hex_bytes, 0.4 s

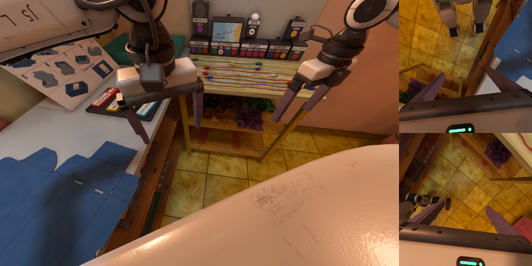R 310 310 325, 0 100 0, 93 0 37, 128. L -71 275 221, 0 100 0, -93 0 -37, 128. Base. Head -22 53. Camera 430, 0 79 61, 100 0 0

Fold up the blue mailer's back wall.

80D7FB80080080080000080080080080080080000084B80AAC7800800
